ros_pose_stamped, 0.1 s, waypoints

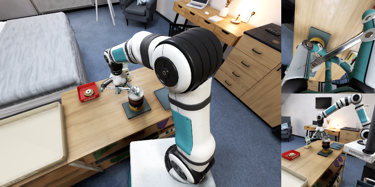R 496 263 223, 0 0 -100, 98 -22 0, 14, tips 0 -19 132, 109 -36 131, 8 11 131, -7 11 131, -110 -36 130. Base. Head -5 54. Camera 15 181 821, 59 -6 -81, -9 -100 0
pose: {position: {x: 0.4962, y: 0.2628, z: 0.2229}, orientation: {x: 0.780, y: 0.625, z: 0.002, w: 0.000}}
gripper: {position: 0.0142}
thumb: {thumb_x: 0.0000, thumb_y: -0.0188, thumb_z: 0.1318}
index: {index_x: 0.1095, index_y: -0.0355, index_z: 0.1307}
middle: {middle_x: 0.0080, middle_y: 0.0107, middle_z: 0.1306}
ring: {ring_x: -0.0072, ring_y: 0.0110, ring_z: 0.1307}
little: {little_x: -0.1103, little_y: -0.0363, little_z: 0.1303}
base: {forward: 0.0000, left: 0.0000, turn_left: 0.000}
head: {pan: -0.093, tilt: 0.940}

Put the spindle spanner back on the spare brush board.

pose: {position: {x: 0.4952, y: 0.2679, z: 0.2239}, orientation: {x: 0.777, y: 0.629, z: -0.001, w: 0.001}}
gripper: {position: 0.0008}
thumb: {thumb_x: 0.0000, thumb_y: -0.0040, thumb_z: 0.1205}
index: {index_x: 0.1107, index_y: -0.0362, index_z: 0.1296}
middle: {middle_x: 0.0046, middle_y: -0.0006, middle_z: 0.1220}
ring: {ring_x: -0.0044, ring_y: -0.0004, ring_z: 0.1222}
little: {little_x: -0.1103, little_y: -0.0364, little_z: 0.1302}
base: {forward: 0.0000, left: -0.0005, turn_left: 0.000}
head: {pan: -0.091, tilt: 0.940}
